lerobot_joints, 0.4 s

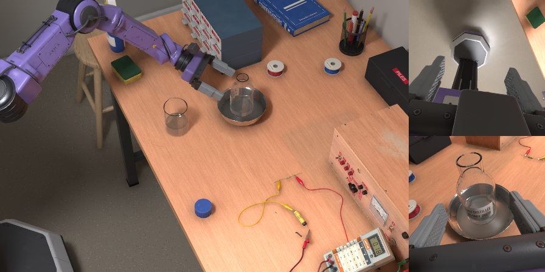R joints 112 14 -21 75 -68 -56 -26, 526 -656 106, 0 -92 -39, -100 0 0, 94. L joints 147 -15 35 33 50 -146 93, 489 -8 516, 0 0 -100, 0 -100 0, 94. Torso joints 738. Camera -813 -1133 1551, 60 24 -76, 35 -94 -2
{"right_j1.pos": 111.8, "right_j2.pos": 13.9, "right_j3.pos": -21.2, "right_j4.pos": 75.3, "right_j5.pos": -68.1, "right_j6.pos": -55.8, "right_j7.pos": -26.2, "right_grip.pos": 100, "left_j1.pos": 147.5, "left_j2.pos": -14.7, "left_j3.pos": 35.3, "left_j4.pos": 33.2, "left_j5.pos": 50.4, "left_j6.pos": -146.4, "left_j7.pos": 93.0, "left_grip.pos": 100, "t1.pos": 737.9}

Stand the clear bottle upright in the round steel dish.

{"right_j1.pos": 124.2, "right_j2.pos": 8.2, "right_j3.pos": -21.3, "right_j4.pos": 85.6, "right_j5.pos": -63.9, "right_j6.pos": -59.3, "right_j7.pos": -28.9, "right_grip.pos": 100, "left_j1.pos": 147.4, "left_j2.pos": -14.8, "left_j3.pos": 35.4, "left_j4.pos": 33.0, "left_j5.pos": 50.5, "left_j6.pos": -146.6, "left_j7.pos": 93.1, "left_grip.pos": 100, "t1.pos": 737.8}
